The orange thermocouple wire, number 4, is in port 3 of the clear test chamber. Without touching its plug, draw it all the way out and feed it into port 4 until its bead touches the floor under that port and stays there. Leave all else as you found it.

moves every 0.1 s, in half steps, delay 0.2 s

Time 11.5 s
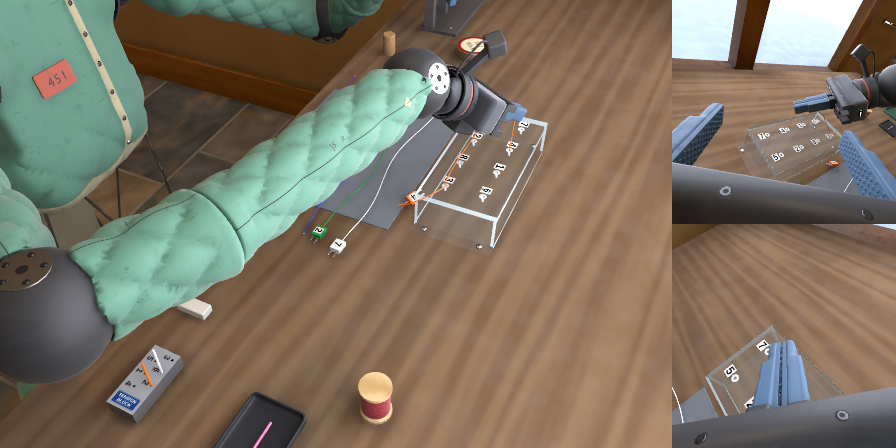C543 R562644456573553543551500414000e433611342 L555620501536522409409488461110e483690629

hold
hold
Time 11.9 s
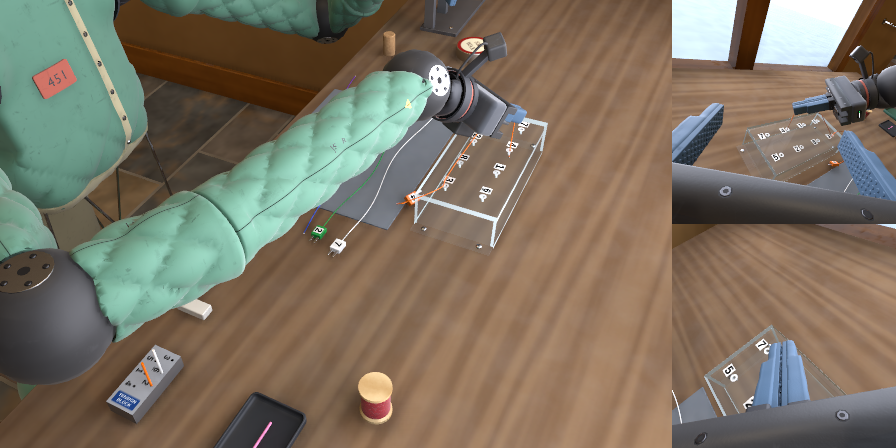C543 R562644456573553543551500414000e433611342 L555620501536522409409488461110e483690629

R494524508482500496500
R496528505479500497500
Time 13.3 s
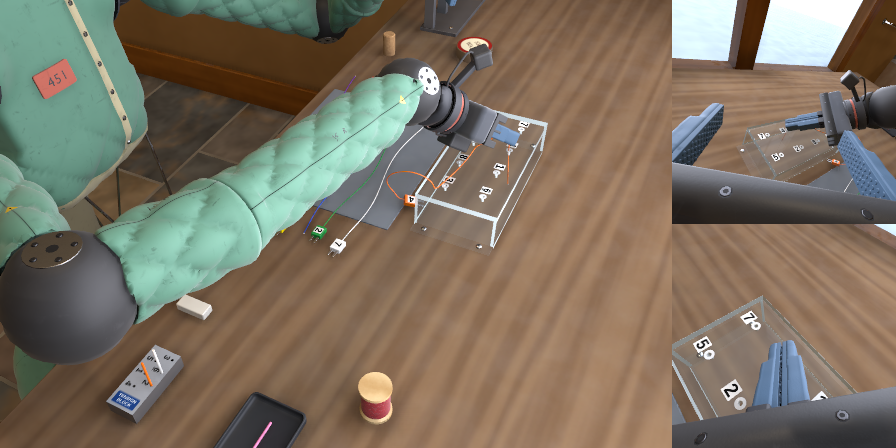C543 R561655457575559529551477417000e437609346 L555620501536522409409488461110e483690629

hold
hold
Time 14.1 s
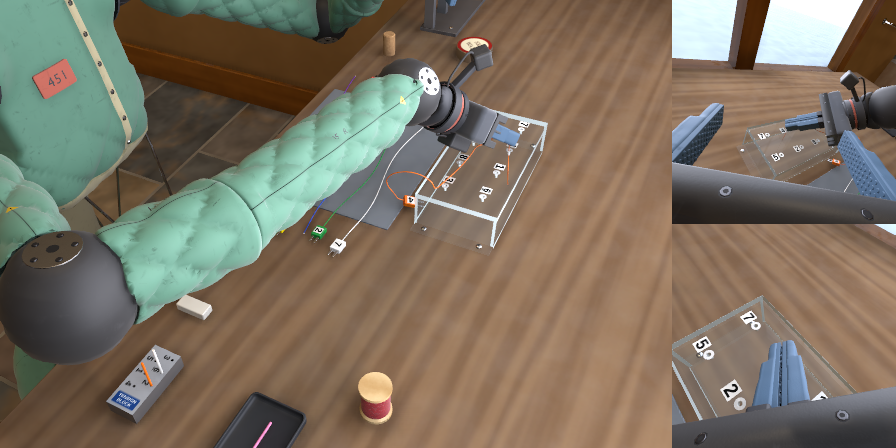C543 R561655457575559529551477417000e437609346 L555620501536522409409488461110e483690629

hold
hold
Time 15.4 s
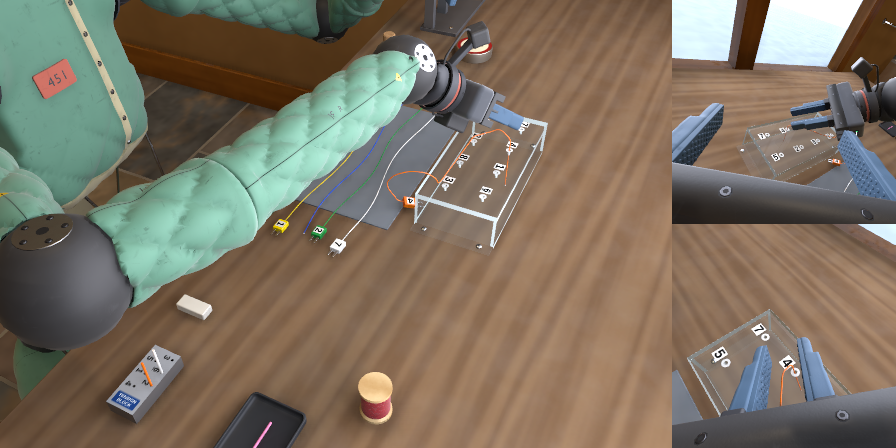C543 R558645459575559529551477417026e436603346 L555620501536522409409488461110e483690629

R459436483
R464446488
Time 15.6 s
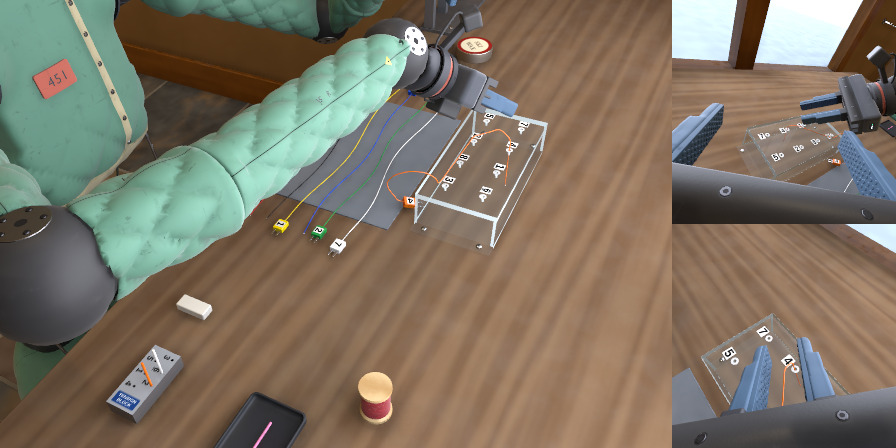C543 R555639457575559529550477417026e433599344 L555620501536522409409488461110e483690629

R476462491
R488480497
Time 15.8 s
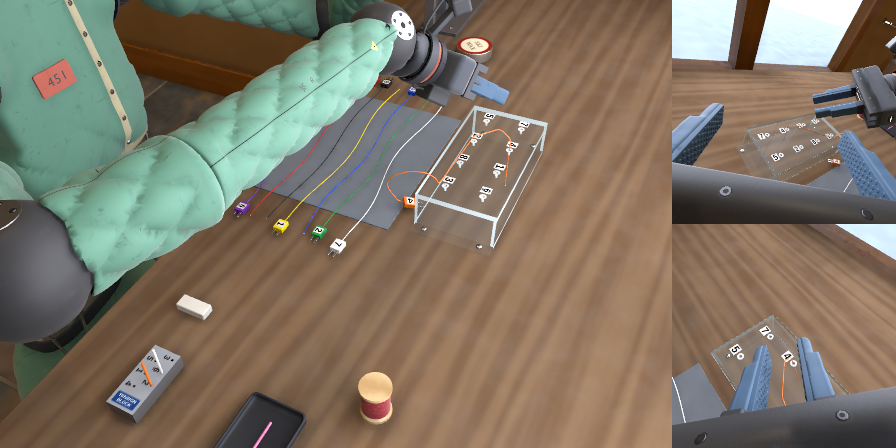C543 R551633456575559529550477417026e430596342 L555620501536522409409488461110e483690629

hold
hold
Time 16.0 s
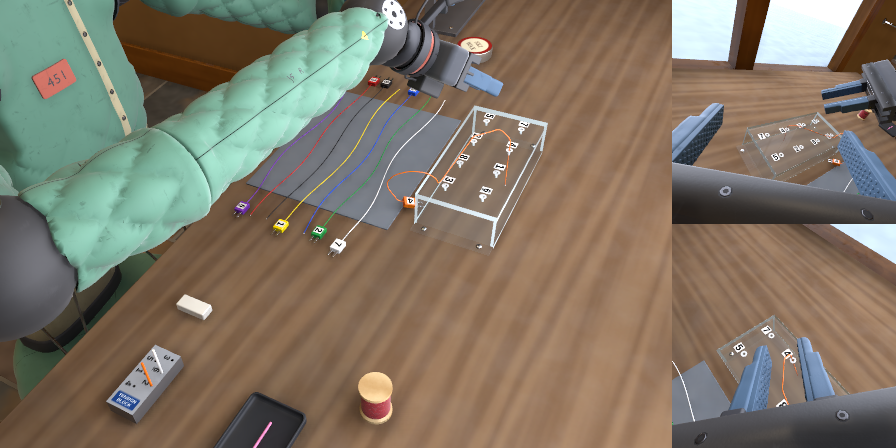C543 R549631456575559529551477417026e429594341 L555620501536522409409488461110e483690629

hold
hold
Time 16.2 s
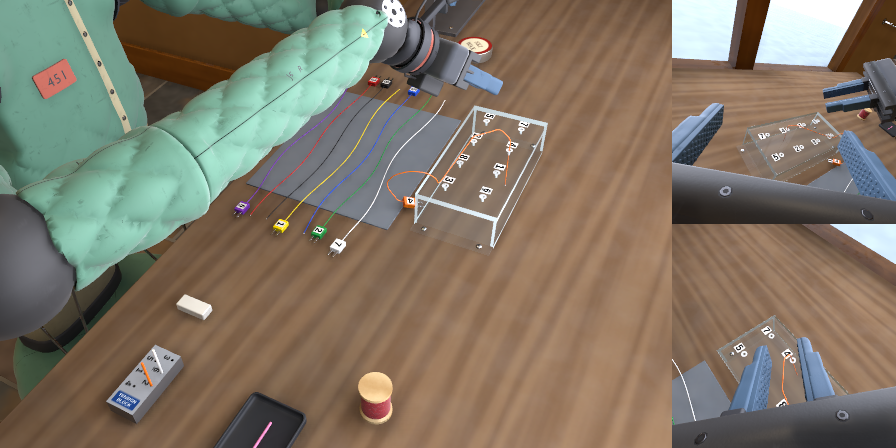C543 R550631455575559529551477417026e429594341 L555620501536522409409488461110e483690629

hold
hold
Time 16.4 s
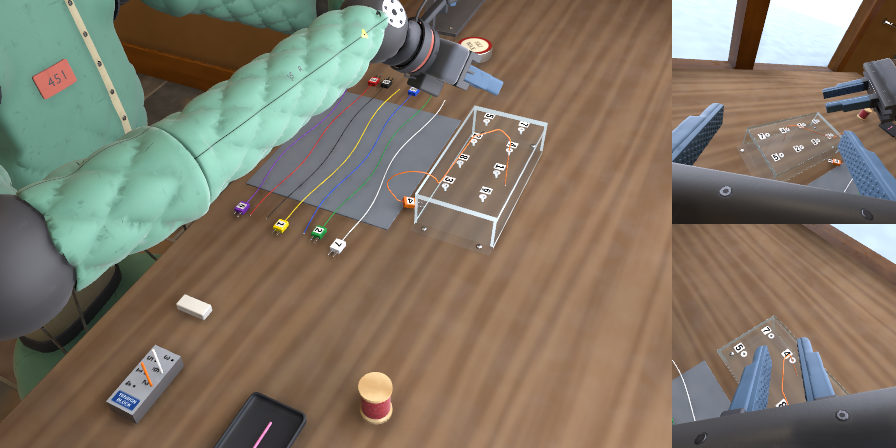C543 R550631455575559529551477417026e428594341 L555620501536522409409488461110e483690629

hold
R496498498
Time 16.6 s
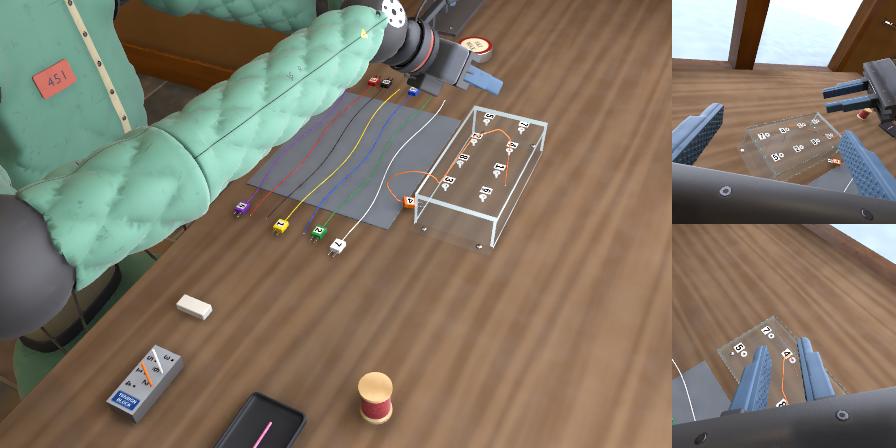C543 R550630455575559529551477417026e428594341 L555620501536522409409488461110e483690629

hold
hold
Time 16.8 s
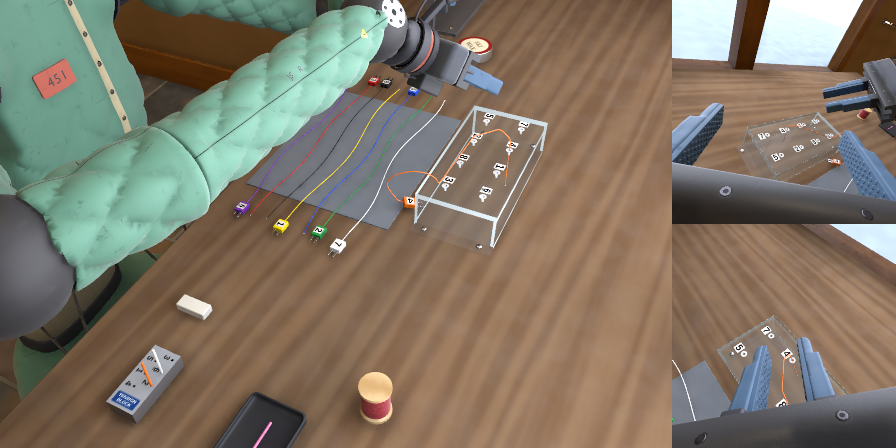C543 R550631455575559529551477417026e428594341 L555620501536522409409488461110e483690629

done
